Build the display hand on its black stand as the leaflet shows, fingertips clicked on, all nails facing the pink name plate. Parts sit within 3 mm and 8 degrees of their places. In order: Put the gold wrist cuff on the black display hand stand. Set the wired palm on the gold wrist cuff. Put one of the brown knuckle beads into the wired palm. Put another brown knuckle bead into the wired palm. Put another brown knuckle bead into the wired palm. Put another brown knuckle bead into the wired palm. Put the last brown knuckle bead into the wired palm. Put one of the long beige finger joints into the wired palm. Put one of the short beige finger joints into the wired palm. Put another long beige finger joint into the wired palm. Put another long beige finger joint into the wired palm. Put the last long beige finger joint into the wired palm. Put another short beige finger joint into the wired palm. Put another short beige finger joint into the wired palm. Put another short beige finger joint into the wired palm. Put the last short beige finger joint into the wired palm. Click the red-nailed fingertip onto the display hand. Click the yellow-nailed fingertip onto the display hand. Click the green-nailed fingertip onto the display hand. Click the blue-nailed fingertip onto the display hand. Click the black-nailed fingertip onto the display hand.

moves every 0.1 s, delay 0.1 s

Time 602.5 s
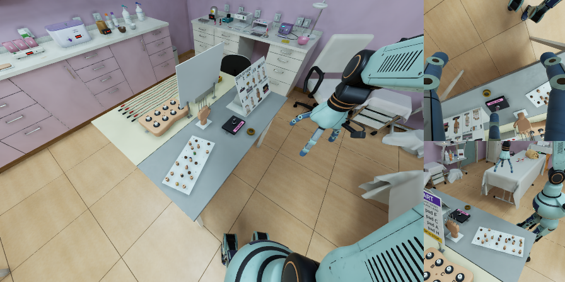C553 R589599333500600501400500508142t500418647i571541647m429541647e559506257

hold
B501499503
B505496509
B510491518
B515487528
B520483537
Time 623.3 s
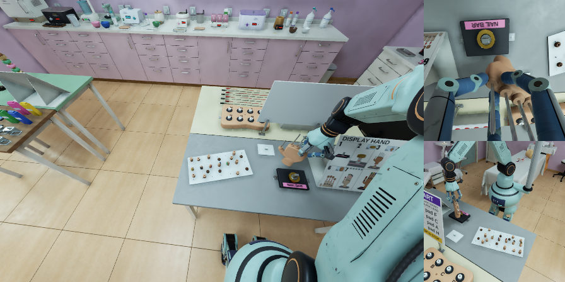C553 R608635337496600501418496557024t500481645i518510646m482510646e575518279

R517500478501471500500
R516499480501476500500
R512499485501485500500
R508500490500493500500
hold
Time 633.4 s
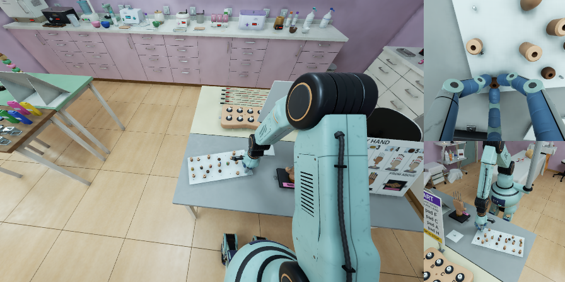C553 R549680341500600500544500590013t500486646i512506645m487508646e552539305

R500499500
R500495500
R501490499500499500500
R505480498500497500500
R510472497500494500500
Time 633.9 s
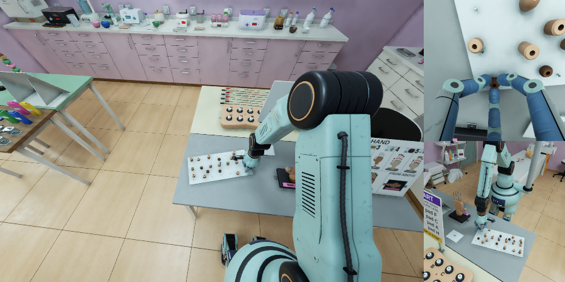C553 R550679341500600500544500590012t500486646i512506646m487508646e552537304

R518468495500490500500
R525467493500486500500
R526469493499484500500
R524472493499483500500
R522474494500483499500
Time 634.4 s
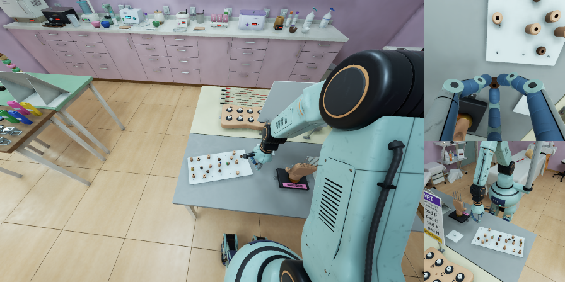C553 R560661338499600501524500597012t500486646i512506645m487508646e557525292

R522474495500483499500
R522475494499483500500
R522476494499483500500
R524475493500483500500
R525475493500483499500
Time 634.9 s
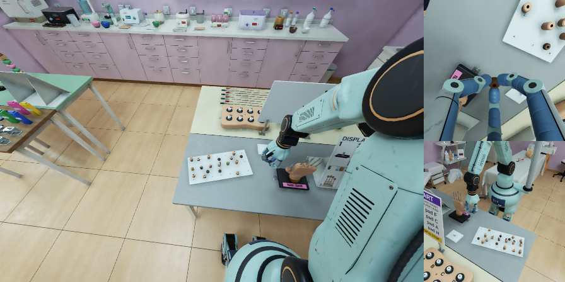C553 R572647334500600500492500600012t500486646i512506645m487508646e561517281

R529477492499484499500
R531479491499485500500
R531484492500487500500
R527490493500491500500
R519495494499495499500
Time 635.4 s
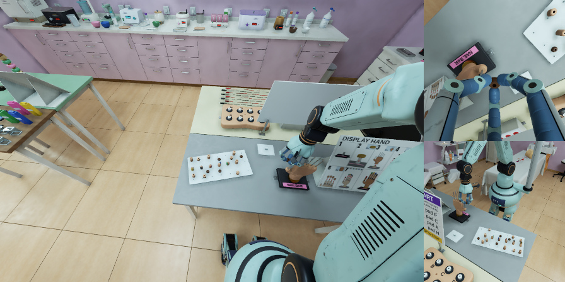C553 R586636330499600500465499594012t500486646i512506645m487508646e565512272

R512498496
R506500499i491497496m510494495
R502500500500500500500
R500500500
hold
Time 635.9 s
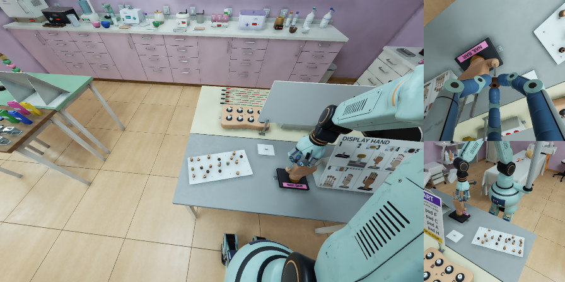C553 R594634328500600500459500591012t500486646i512507646m487508646e567512272

hold
R500502500
R499503500
R499504499
R499505499
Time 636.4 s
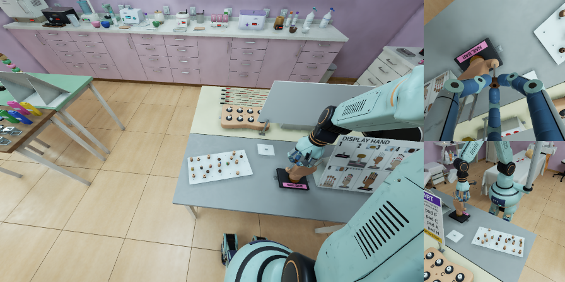C553 R594635328500600500459500591012t500487646i512507646m487508646e567512272

R500505499
R500504500
R500504500
R500504500
R500503500
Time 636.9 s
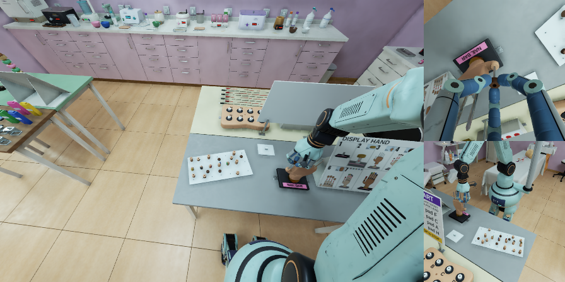C553 R593638328500600500459500591012t500487646i512507646m487508646e567513273

R500503500
hold
R500502500
hold
Ri492495496m510495495
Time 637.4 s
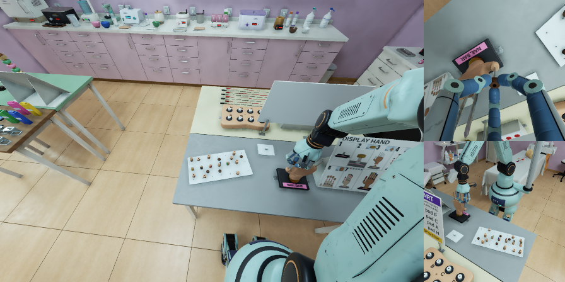C553 R594639328500600500459500591012t500487646i512507646m487508646e568513274

hold
hold
R500503500
R500507500
R500512500
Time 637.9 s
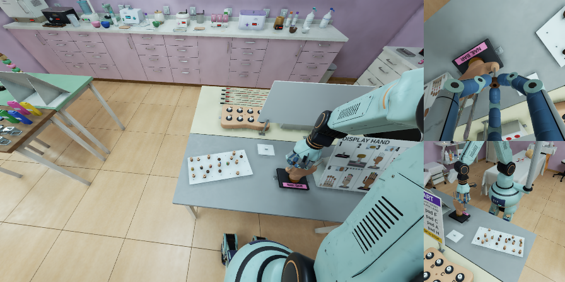C553 R594640328500600500459500591012t500487646i512507646m487508646e568514274

R500515500
R500512500
R500508500t500505498i493497497m507495496
R500504500t500502499i498499499m502498499
Rt500499500i501501500m499501500
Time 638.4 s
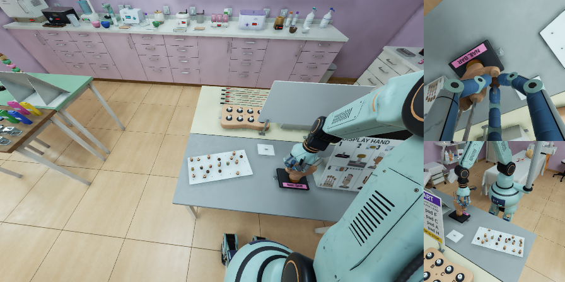C553 R594645328500600500459500591013t500486646i512507646m487508646e569516278

R500500500t500497500i503502500m497502500
Rt500495500i504502500m496502500
Rt500496500
Rt500497500i503502500m498501500
Rt500498500
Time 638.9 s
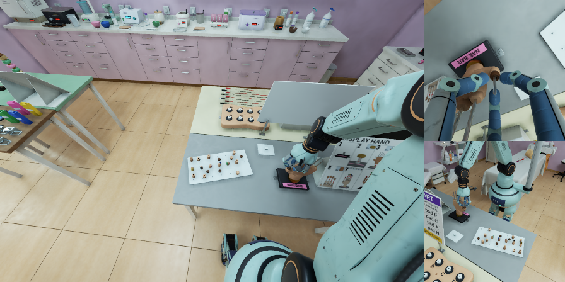C553 R593646328500600500459500591022t500481646i517509646m483510646e569516278

Rt500498500
Rm499500501
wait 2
R500495500
R500489500
R499481500
R497477501
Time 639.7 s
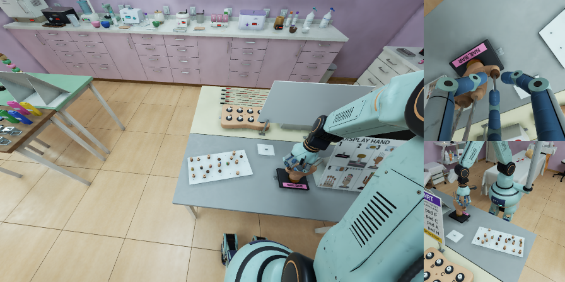C553 R593644328500600500459500591026t500479646i518510646m482511647e569515277

R489484504
R480497507500498500500
R470508511500496500500
R461515514500495500500
R456519515500494501500
